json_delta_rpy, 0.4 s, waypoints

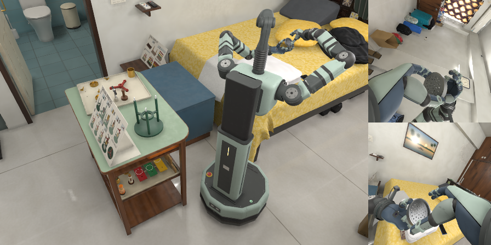R 516 20 1201, 2 58 -82, 86 40 30, 80, tips 13 -7 104, 20 86 105, 5 86 105, -9 34 55. L 516 36 1173, -2 -56 83, -49 73 49, 58, tips 12 -5 105, 20 -75 106, 5 -76 105, -8 -36 47. Base. Camera -1222 -568 2032, 56 49 -67, 65 -76 -2

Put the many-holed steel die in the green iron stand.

{"right": {"position": {"x": -3.1, "y": 2.5, "z": -7.9}, "grip": 0.99, "thumb": {"thumb_x": 0.1, "thumb_y": 0.5, "thumb_z": 0.1}, "index": {"index_x": -0.1, "index_y": 0.1, "index_z": 0.0}, "middle": {"middle_x": 0.0, "middle_y": 0.1, "middle_z": -0.1}, "ring": {"ring_x": 0.0, "ring_y": 0.2, "ring_z": 0.5}}, "left": {"position": {"x": 0.2, "y": -0.1, "z": 0.2}, "grip": 0.53, "thumb": {"thumb_x": 2.0, "thumb_y": -25.1, "thumb_z": -3.1}, "index": {"index_x": -2.0, "index_y": 13.2, "index_z": -0.2}, "middle": {"middle_x": 0.4, "middle_y": 13.6, "middle_z": -1.4}, "ring": {"ring_x": 0.0, "ring_y": 0.0, "ring_z": -0.1}}, "base": {"forward": -0.2, "left": 0.0, "turn_left": 0.0}}
